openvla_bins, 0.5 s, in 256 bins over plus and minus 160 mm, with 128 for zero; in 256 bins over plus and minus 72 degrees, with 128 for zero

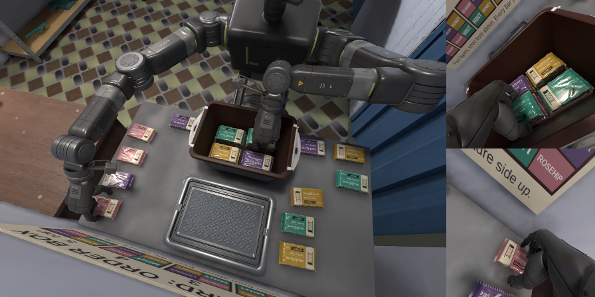R -386 183 641, 4 44 90, -24 87 -42, 46, tips 15 5 125, 14 88 125, 6 43 74, -10 40 66, -22 39 60. L 120 -35 668, 12 26 96, 25 -94 22, 35, tips 14 -13 124, 15 -80 125, 7 -45 62, -10 -42 56, -22 -42 51. Base. Camera 666, -4 -42 -90

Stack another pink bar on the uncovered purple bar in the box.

128 128 129 128 128 128 119 128 129 128 128 127 128 128 128 128 128 128 128 128 128 128 129 129 128 128 128 128 51 128 131 129 128 126 129 128 128 128 128 128 128 128 128 128 128 128 128
